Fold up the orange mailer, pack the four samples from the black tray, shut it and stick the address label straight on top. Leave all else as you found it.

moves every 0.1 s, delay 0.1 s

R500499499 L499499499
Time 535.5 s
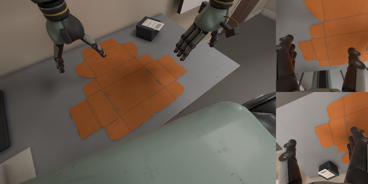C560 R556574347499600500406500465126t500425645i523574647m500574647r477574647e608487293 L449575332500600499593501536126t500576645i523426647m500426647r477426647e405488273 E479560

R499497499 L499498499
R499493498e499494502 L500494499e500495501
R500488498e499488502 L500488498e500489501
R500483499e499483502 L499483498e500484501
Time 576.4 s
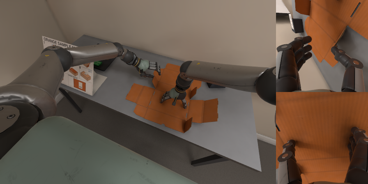C555 R558665353500600501408499540126t500424644i523574646m500574646r477574646e586552296 L527645395578562497438579503047t500532645i523467647m500467647r477467647e423571344 E524554

Rt500510504i500497502 L475529510t500502500
L486535506t500502500
L497531503
Ri500496502 L510520496
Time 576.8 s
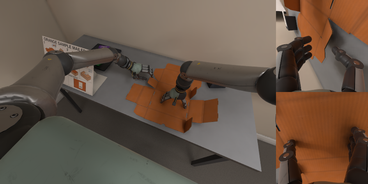C555 R558665353500600501408499540126t500424645i523575646m500575647r477575647e587552296 L518657399579561497439579503049t500534645i523467647m500467647r477467647e423575342 E524554

Rr500496501 L520505492t500501500
L526489490
L529478488
L533477487e505491504
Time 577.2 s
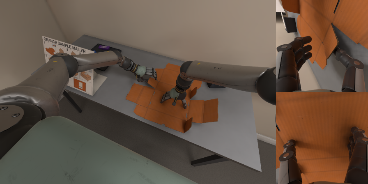C555 R558665352500600501408499540126t500424645i523574646m500574647r477574646e587552296 L527655395579562497439579503049t500535645i523467647m500467647r477467647e426577342 E524554

Rm500496502 L537482485
L540492484
L542502483
Rm500496501 L536512485
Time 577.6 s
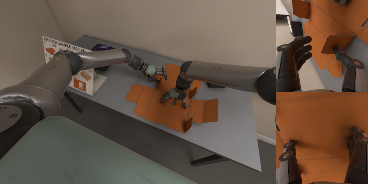C555 R558665353500600501408499540126t500424645i523574647m500574647r477574646e587552296 L542651389579562497438579503051t500536645i523467647m500467647r477467647e431576344 E524554

Rt500510504 L528517489
L515513495t500499500
L506505498
Rt500511504i500496502 L497483501
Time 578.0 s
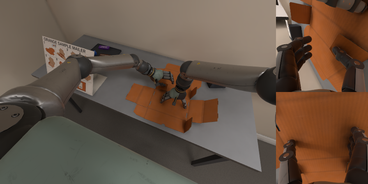C555 R558665353500600501408499540126t500424645i523574647m500574646r477574646e586552296 L551656385579562497438579503050t500535645i523467647m500467647r477467647e439580344 E524554

L491461502
L482456497e470477503
L474467486e463481498
L466481476e455488491
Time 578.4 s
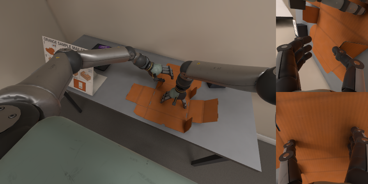C555 R558665352500600501408499540126t500424645i523574647m500574646r477574646e586552296 L544640383579562498438579503049t500535645i523467647m500467647r477467647e427572344 E524554

L462496468
Ri500495501m500495502r500496502 L461505464
Rt500511503 L462505465
L461506464
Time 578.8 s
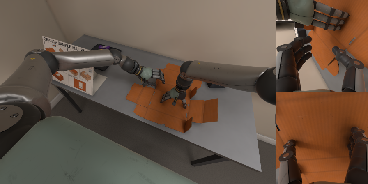C555 R558665353500600501408499540126t500424645i523574646m500574646r477574647e587552296 L529640370579562498438579503049t500535645i523467647m500467647r477467647e412571339 E524554

L460506464
L461506465
Ri500495502 L461506465
Rt500512505 L461508465
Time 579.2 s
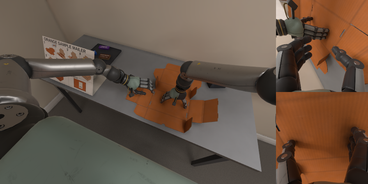C555 R558665353500600501408499540126t500424644i523574646m500574646r477574647e587552296 L512642355579562498438579503049t500535645i523467647m500467647r477467647e394568328 E524554

L462511467
Rr500495501 L466523478
L473536490e493500492
L486539498
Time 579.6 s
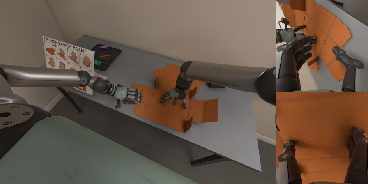C555 R559665353500600501408499540126t500424645i523574646m500574646r477574646e587552297 L496649344579561497439579502049t500535645i523467647m500467647r477467647e382564317 E524554

L496535500
Rt500513505r500496502 L506522497
Ri500495503 L514508494
L514502494t500503500
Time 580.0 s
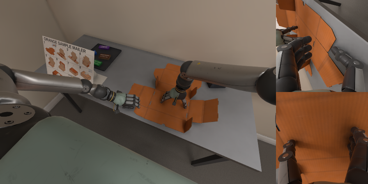C555 R558665353500600501408499540126t500424645i523574646m500574646r477574646e587552296 L495661342579561497439579503046t500531644i523467647m500467647r477467647e384568318 E524554

L509502496
Lt500505501
Ri500495502
Rr500496502 Lt500505502
Lt500506502
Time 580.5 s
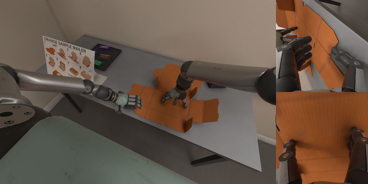C555 R559665353500600501408499540126t500424645i523574647m500574647r477574647e587552296 L497661342578562498438578503047t500532644i523467647m500467647r477467647e385569320 E524554

Ri500495501
L505498498t500506502
Rt500513505 L505493499t500506502
L507484498t500505502
L509476496t500502501
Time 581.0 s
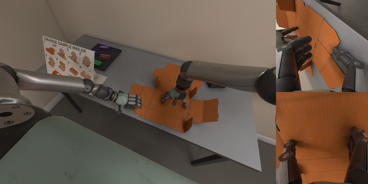C555 R559665353500600501408499540126t500424645i523574646m500574647r477574647e587552296 L497659342578562497438578503054t500539646i523467647m500467647r477467647e385568319 E524554

L514472494t500498500
L518474492t500495499
L523477491t500493499
L522481491t500495499
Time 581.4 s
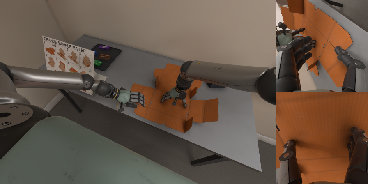C555 R559665353500600501408499540126t500424645i523574646m500574647r477574647e587552296 L502649340579562497438579503055t500540646i523467647m500467647r477467647e384566319 E524554

Ri500495502 L515488494
Rt500513504
L487501506
Rr500495501 L470504513
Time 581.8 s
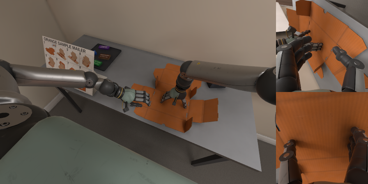C555 R558665353500600501408500540126t500424645i523574646m500574647r477574647e587552296 L508644337579562497439579503051t500536645i523467647m500467647r477467647e385566321 E524554

L467516513
L475529510
L487534506
Ri500495503 L497531503e509511507
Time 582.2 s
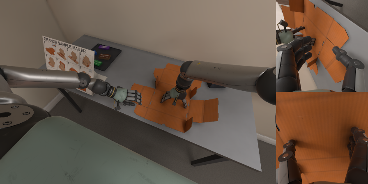C555 R559665353500600501408499540126t500424645i523574646m500574646r477574646e587552296 L496651342579561497439579503051t500536645i523467647m500467647r477467647e381564317 E524554

Rt500514505r500496502 L510518497
L520505492
Rm500495502 L526491488
L532478486t500497500
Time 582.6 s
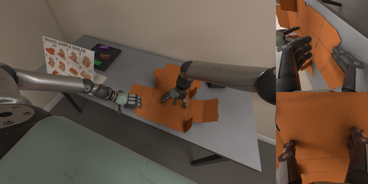C555 R559665353500600501408499539126t500424645i523574647m500574647r477574646e587552296 L498660342579562497438579503052t500537645i523467647m500467647r477467647e385569319 E524554

Ri500496501m500496502 L541475483
Rt500512504m500498501 L547478482t500485499
Rt500511504i500501499m500501500 L547491483
Rt500510504i500501499r500501500 L541501484t500495500
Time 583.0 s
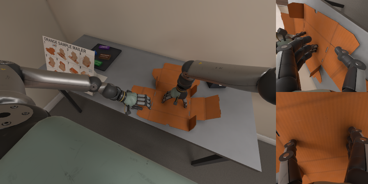C555 R559664353499600501408499539126t500427646i523570648m500570648r477571648e587551296 L512651336578562497438578503053t500538645i523467647m500467647r477467647e390571324 E524554

Rt500509503i500502499m500501500 L533511486t500500501e525519513
Rt500508503m500501500 L526517489t500501500
Ri500503499m500502499r500501499 L515513494t500501500
Rt500507502 L505504497
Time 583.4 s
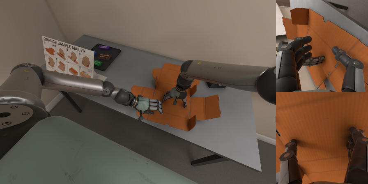C555 R559664353500600501408500539126t500428646i523571647m500572648r477572648e587551296 L527655330579562497439579503049t500534645i523467647m500467647r477467647e400579329 E524554

Rt500506502i500504499m500502499 L497483501
Rt500505502m500503499r500502500 L492462502
Rt500505502i500504499r500502500 L488456500500502500500
Rt500504502m500503499 L486461495500505500500
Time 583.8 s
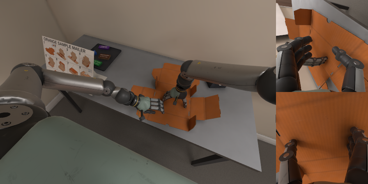C555 R559664353500600501408500539126t500427646i523574647m500572647r477573647e587551296 L526648329579561497439579503049t500534645i523467647m500467647r477467647e398577329 E524554

Rm500504499 L483477488500510499500
Rt500504501m500504498 L480492482499515498500
Rr500501499 L479499480499517498500
Rt500504501 L481502480500516499500
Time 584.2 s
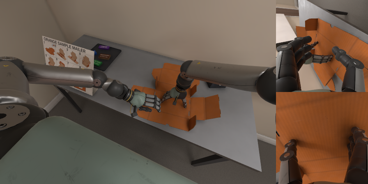C555 R559665353501600502408500539126t500426646i523575646m500574647r477574647e587551296 L517637323578560483442580513049t500534645i523467647m500467647r477467647e390568325 E524554

Ri500499500 L487502485500511499500
R498512495t500504502 L494501493499506499500
L498501497499503500500
Rt500504502m500502500 L500500499
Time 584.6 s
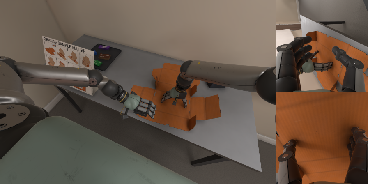C555 R559665353501600502408500539126t500425645i523575646m500575646r477574646e587551296 L512638318576558473445581520049t500534645i523467647m500467647r477467647e388567324 E524554

Rr500502500
Rt500504502m500501500
Ri500499501 L500500500
R498513495m500499500 L494503510500494501500
R498514495t500503501r500502499 L487508522500487501500
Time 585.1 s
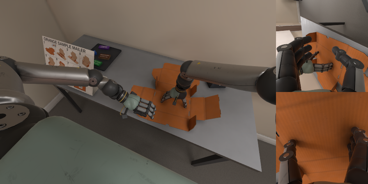C555 R559665353501600502408500539126t500425645i523575646m500576646r477574647e587551296 L512638318576559472445581520049t500534645i523467647m500467647r477467647e387566323 E524554

R499515495498501500500 L482510529501483501500
Rm500499501 L481511530500482502500
L482512528500482502500
Rm500498501 L484514526500482501500
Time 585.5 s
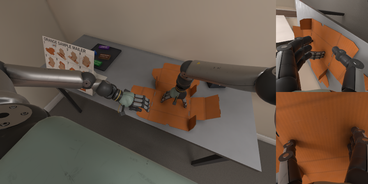C555 R559665354500600501408500539126t500425645i523575646m500576646r477574647e587552297 L505642330579560489440580508049t500534645i523467647m500467647r477467647e383564319 E524554

Ri500498501 L483524520501488501500e497500496
L483535514
Rm500497501 L490536508
L497533502
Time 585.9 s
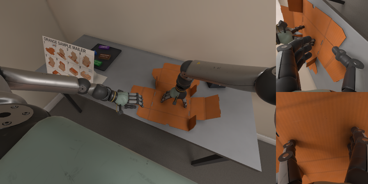C555 R559665354500600501408500539126t500424645i523574647m500575646r477574647e586552297 L498652339579561504439579498049t500534645i523467647m500467647r477467647e381565317 E524554

L508520498
Rm500497501 L516507495
L514502494
L509501496t500504501
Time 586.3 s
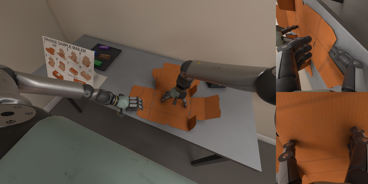C555 R559665354500600501408499539126t500424645i523574647m500575646r477574647e586552297 L500661338579561504439579498046t500531644i523467647m500467647r477467647e385571319 E524554

Rm500497501 Lt500505501
Rm500496501 L506501497499500499500t500505501
Rt500504502 Lt500505501
Rr500502499 Lt500505501
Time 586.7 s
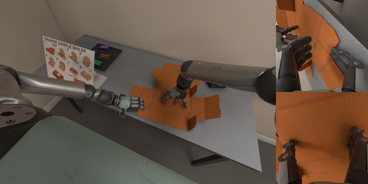C555 R559665354500600501408499539126t500424645i523574647m500574646r477574647e587552296 L501661338578562504438578498048t500533644i523467647m500467647r477467647e386571319 E524554

Lt500505501
Rm500497502 L505497497t500506502
Rr500502500 L505491496
Ri500499500 L507483495
Rm500496502 L510476494
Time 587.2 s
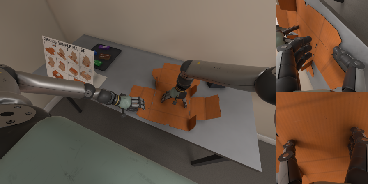C555 R559665353500600501408499539126t500424645i523574647m500575646r477575646e587552296 L502658338578562504438579498054t500539646i523467647m500467647r477467647e385570319 E524554

Rt500505502 L514473493t500498500
L519474491t500495500
L524478489t500493499
Rr500500499 L527482488t500491499
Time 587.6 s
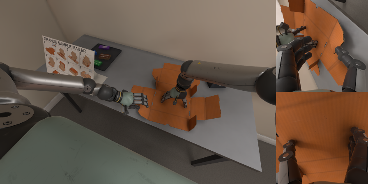C555 R559665354500600501408499539126t500424645i523574646m500575647r477575647e587552296 L506648337578562505438578498056t500541646i523467647m500467647r477467647e385567319 E524554

Ri500499501r500500499 L522490490t500493499
L511498495t500497500
Rr500500501
Rt500505503m500495502r500499501 Lt500502501
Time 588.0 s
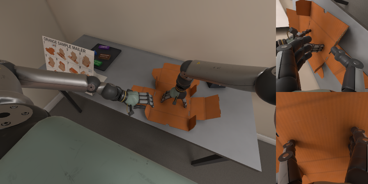C555 R559665354500600501408499539126t500424645i523574646m500575647r477575646e586552297 L512644334579562504438579498046t500531644i523467647m500467647r477467647e387568322 E524554

Lt500503501
Lt500504501
Rt500506502m500495501r500499501 L500501499t500505501
R500515494 L487503503
